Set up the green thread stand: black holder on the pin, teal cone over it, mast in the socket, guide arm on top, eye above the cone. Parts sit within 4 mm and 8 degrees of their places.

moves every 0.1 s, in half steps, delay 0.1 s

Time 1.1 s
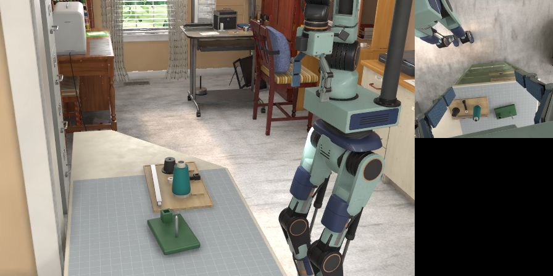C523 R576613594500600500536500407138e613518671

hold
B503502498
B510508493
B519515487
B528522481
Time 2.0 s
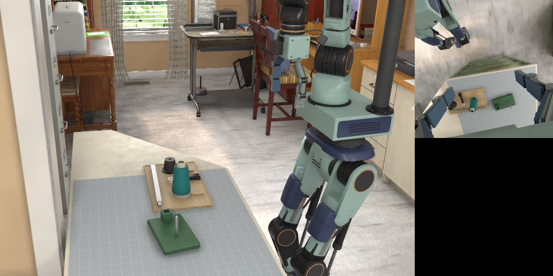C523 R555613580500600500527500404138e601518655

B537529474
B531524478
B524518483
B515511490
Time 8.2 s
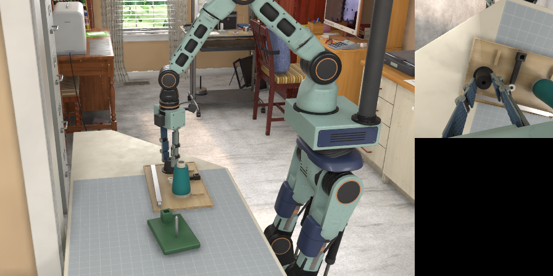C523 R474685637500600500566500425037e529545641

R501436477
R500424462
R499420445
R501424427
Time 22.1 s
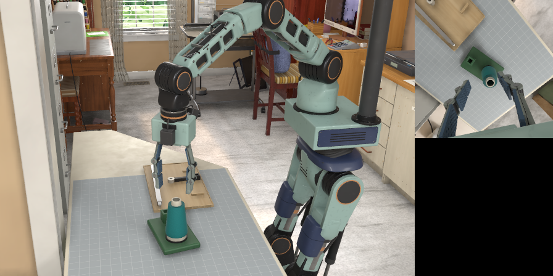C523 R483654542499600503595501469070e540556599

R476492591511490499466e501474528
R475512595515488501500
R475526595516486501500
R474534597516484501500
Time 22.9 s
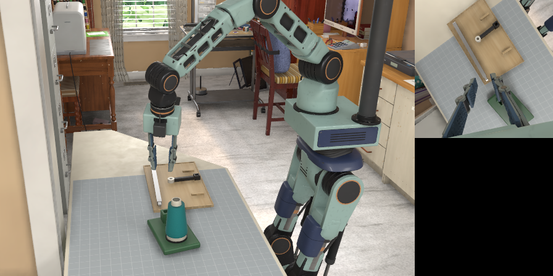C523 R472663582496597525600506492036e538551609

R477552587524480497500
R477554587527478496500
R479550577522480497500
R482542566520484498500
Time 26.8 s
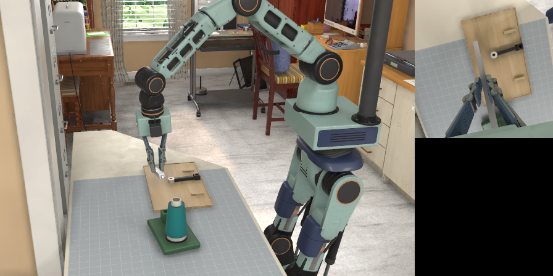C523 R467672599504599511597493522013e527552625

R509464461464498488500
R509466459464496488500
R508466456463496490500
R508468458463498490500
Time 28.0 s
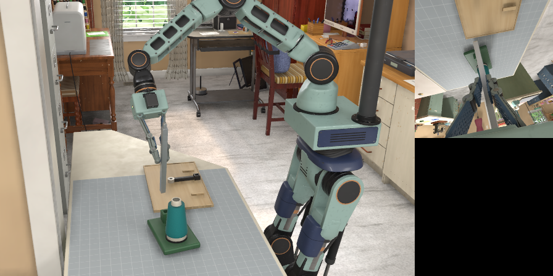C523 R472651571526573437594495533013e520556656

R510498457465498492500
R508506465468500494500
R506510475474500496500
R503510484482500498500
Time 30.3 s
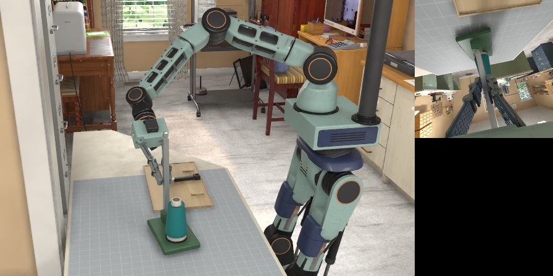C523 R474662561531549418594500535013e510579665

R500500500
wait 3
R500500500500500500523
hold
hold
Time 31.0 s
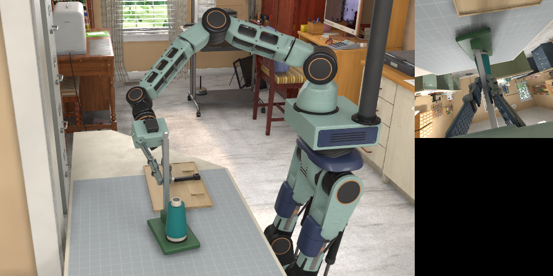C523 R474662561531549418594500535013e510579665

hold
hold
hold
R499500502
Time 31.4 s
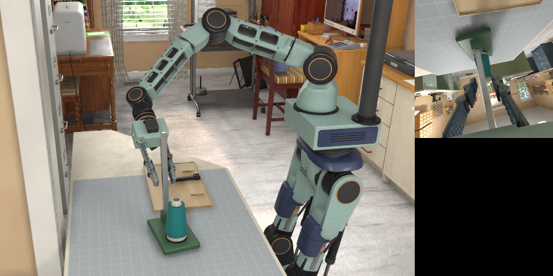C523 R474662561531549418594500535036e510579665

R497498509
R495496522505504497500
R494494532511506493500
R496496539516510491500
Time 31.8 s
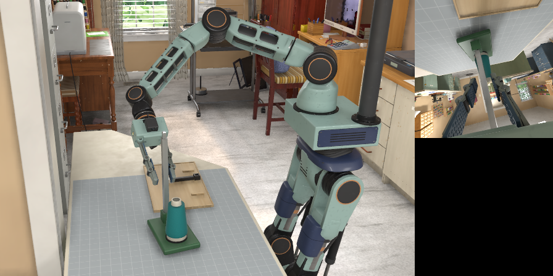C523 R473661563530550419594499534036e510578666

R498502544521514488500
R504506546525516483500
R508510545527518482500
R511514542528520484500
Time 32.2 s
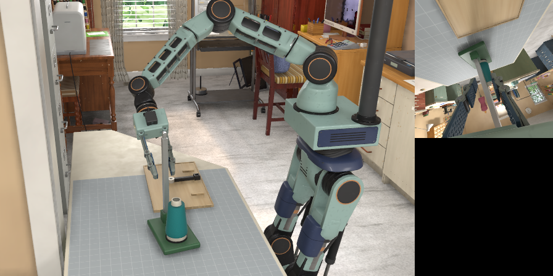C523 R473662574527560425596483522036e515567666

R513514542528522484500
R516514541528522484506
R514514540528522486500
R515514539528524486500
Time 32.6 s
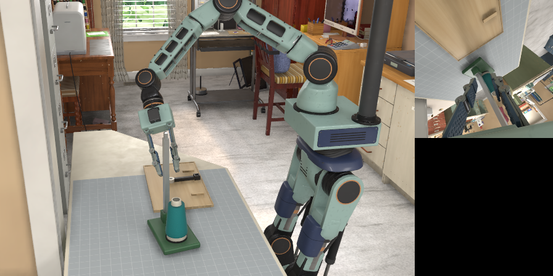C523 R476664581524570433596471503036e519560663

R516516539527524488500
R518516540527524488500
R516514539527526490500
R516514539527528490500
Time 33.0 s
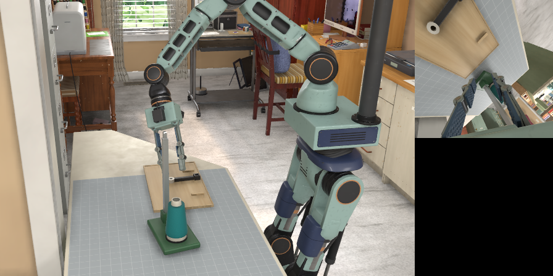C523 R480668591519582446590463476042e525549657

R519516538526528492500
R519516538526528492500
R519516538525528494500
R521516539525528494500
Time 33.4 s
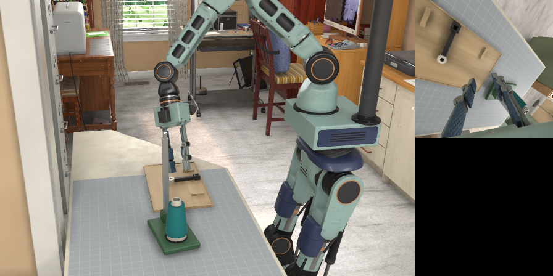C523 R484671599515589457581464454042e529544652

R521516539525530496500
R519516538524530497500
R519516538524530497500
R520514536522530499500
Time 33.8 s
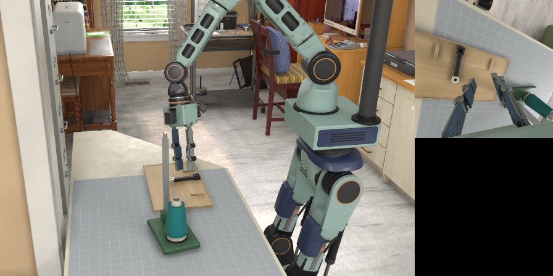C523 R488675607510595471567472431042e534540645

R520516536522532499500
R521516539523532501500
R522516537522532503500
R520514534520530503500
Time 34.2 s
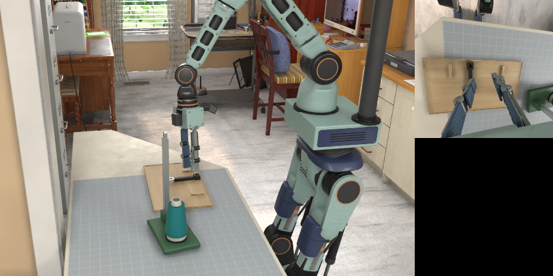C523 R492678615505599485548484414042e538537638

R517512531518526502500
R513510525516522503500
R509508516509514503500
R506504508506508502500
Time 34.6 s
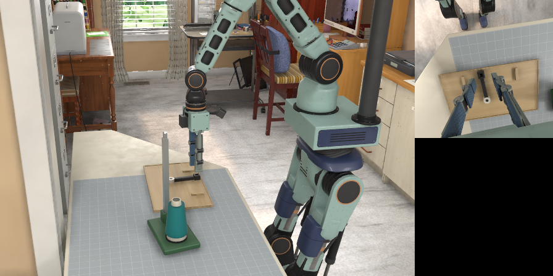C523 R496681622501600498529498404042e542536630

R503502505
hold
hold
R501512498
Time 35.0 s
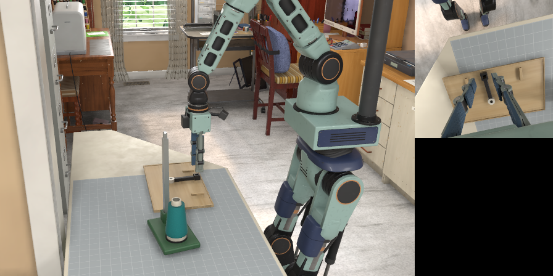C523 R497682623500600500526500403042e543536628

R499524497
R499534497
R500538500501500498500
R500530500
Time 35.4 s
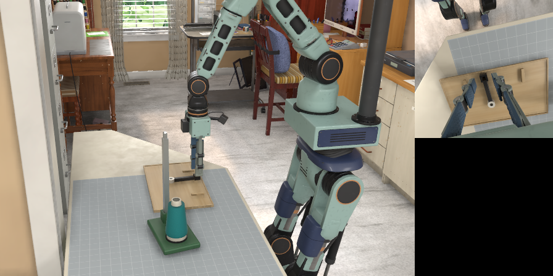C523 R497686623500600500526500403042e540539627

R500516500
R500506500
hold
hold
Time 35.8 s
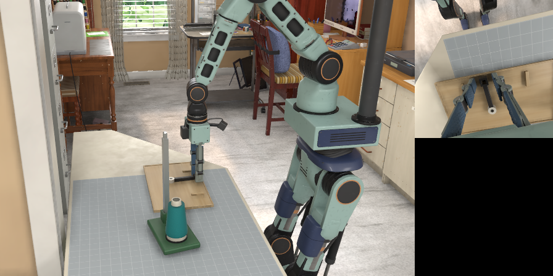C523 R497691623501600500526500403042e536542626

R500500500500500500467
hold
hold
hold
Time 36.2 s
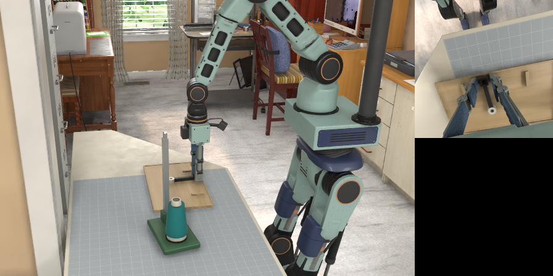C523 R497691623501600500526500403025e536542627

hold
hold
hold
hold
R500490500500498500500
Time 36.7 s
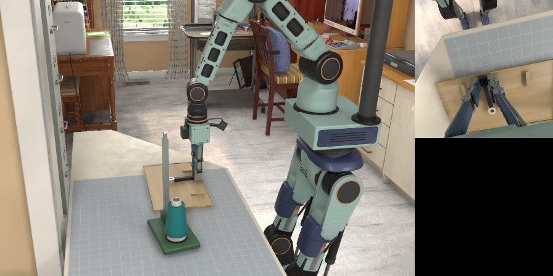C523 R497691623501600500526500403019e536542626

R498478499500496500500
R499460497500488500500
R499442496500480500500
R501424492500472500500
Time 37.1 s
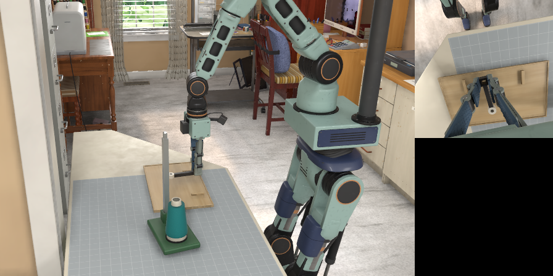C523 R496684622500600500532500405019e539539627

R499412489500466500500
R497408484500464500500e558458517
R496410480501462498500e554466516
R494412473501462498500e547472516
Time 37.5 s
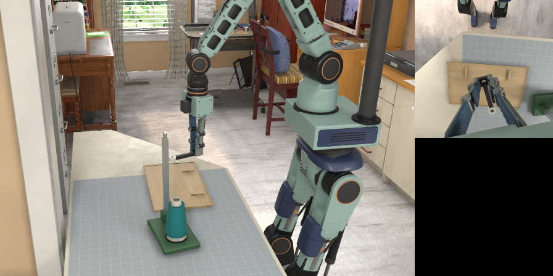C523 R496665620500600500555500417019e552529632

R492412468500462500500e541478516
R489416463498462499500e534482511
R489418458500462500500
R487422449500462500500
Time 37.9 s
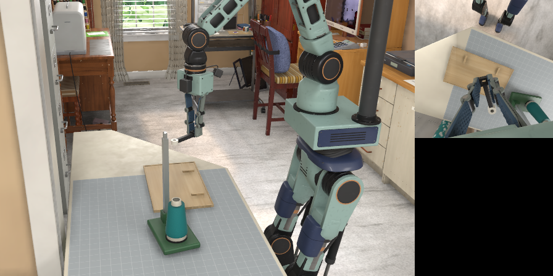C523 R494646613500600500577500436019e561524635

R485426442500462500500
R483432437500460500500
R482438433500460500500
R482444429500462500500
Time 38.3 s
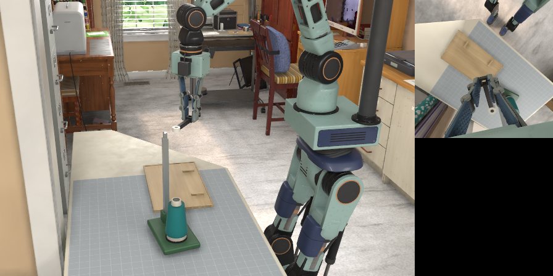C523 R491630600499600500592501461019e564523635

R479448423500462500500
R478454419500462500500
R479460417498462499500
R478466415498460499500
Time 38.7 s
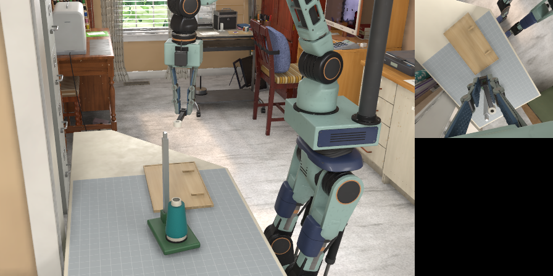C523 R487619583500600501599500489019e560526630

R476474414500462500500
R477484410499462502500
R478496413499462502500
R481504424499468502500
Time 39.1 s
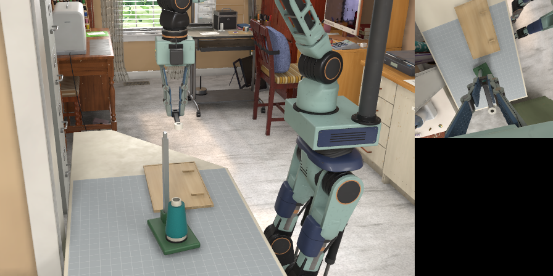C523 R482614562500600501598500522019e549536618

R484508440498474499500
R488510460498480499500
R493508477499488502500
R499506489
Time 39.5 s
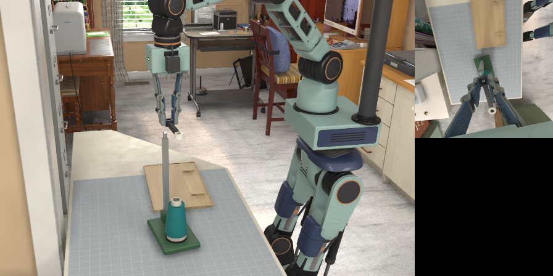C523 R479616553500600500593500536019e544542612

R501502496
hold
hold
hold
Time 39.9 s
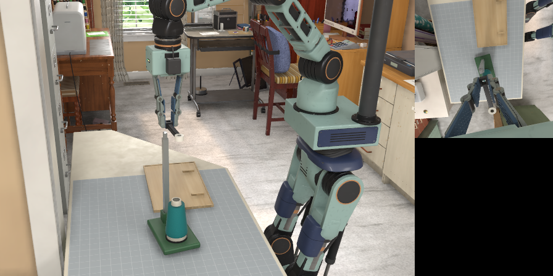C523 R479616552499600500593501537019e544543612

R496502507
R492506512
R489510513
R490510511501498498500
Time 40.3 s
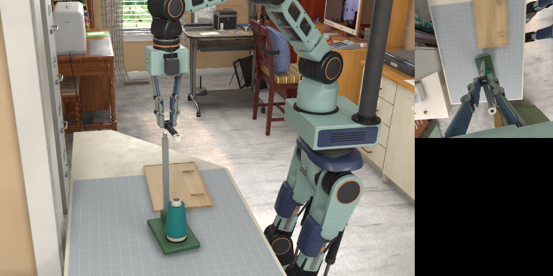C523 R478617553499600500593501537019e544542612

R493508508
R496510505
R499516502
R499520502
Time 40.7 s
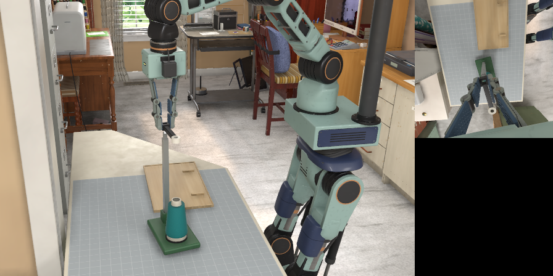C523 R477619555500600501593500537019e543543613

R498520506
R497516508
R497512509
R497510509498500499500
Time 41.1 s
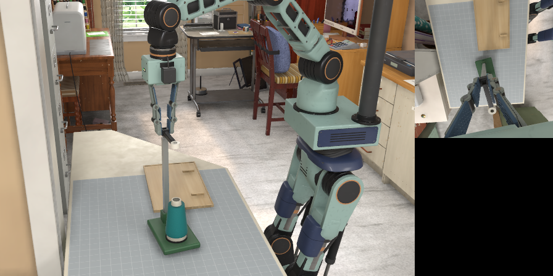C523 R476623556500600501593500537019e542543613

R498506506
R499504502
R502504494502500501500
R504504489504500501500
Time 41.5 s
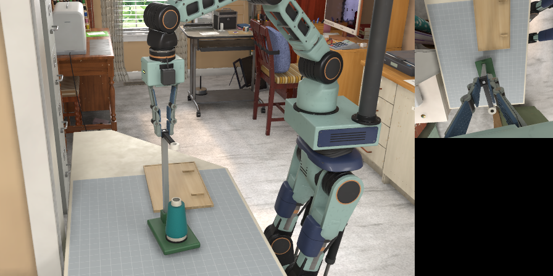C523 R476625557500600500593500537019e542543614

R504504489504500501500
R503504492503500503500
R501502496
R501502498504500501500
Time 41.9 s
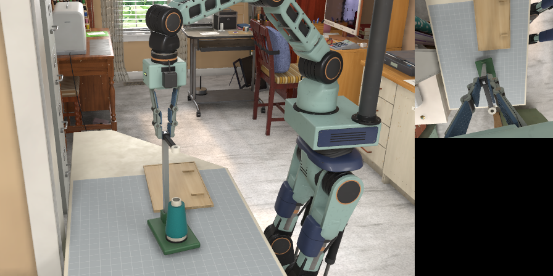C523 R477625555499600502593500537019e543544612

hold
hold
hold
R500502500500500500523
hold
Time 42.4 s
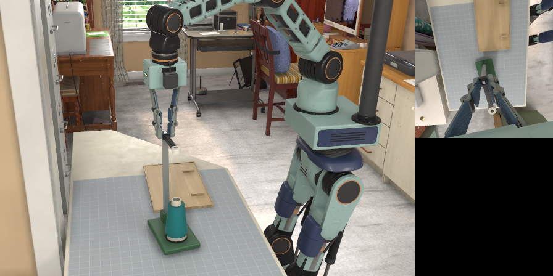C523 R477625555498600504593500537019e543544611

R500502500
hold
hold
hold
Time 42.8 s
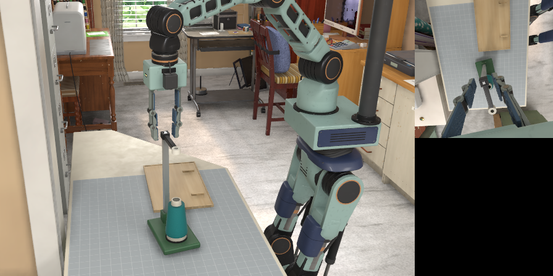C523 R477626555499600504593500537042e543544611

R500494500
R501484498
R507470492
R517456480
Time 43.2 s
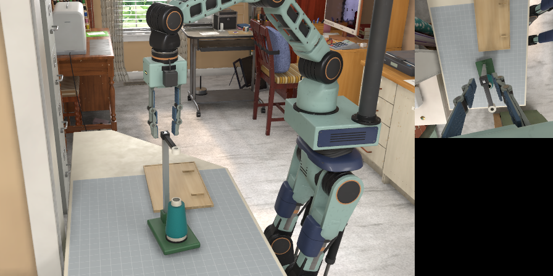C523 R477622554499600504593500537042e543544611

R529450463500500500528
R542452444
R549464434
R549476434
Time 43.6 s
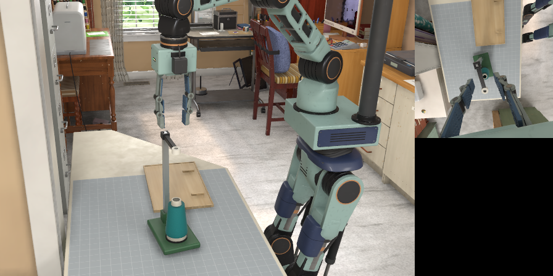C523 R486612543498600504593500537064e546545606

R540488450
R527496465
R515500482
R504500493
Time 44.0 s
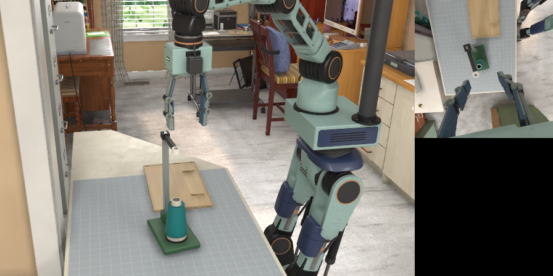C523 R492610535498600504593500537070e548547602

hold
hold
hold
hold
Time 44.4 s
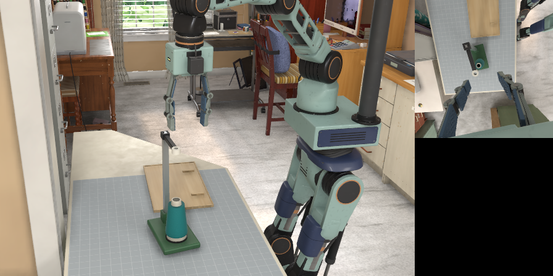C523 R492610535499600504593500537070e548547601

hold
hold
hold
hold
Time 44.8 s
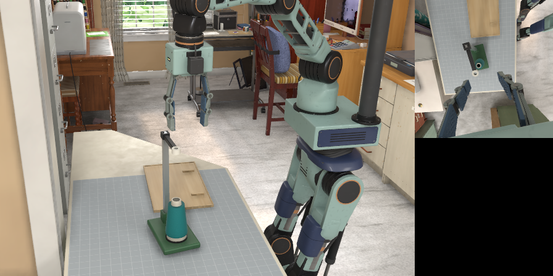C523 R492610535499600504593500537070e548547601

done
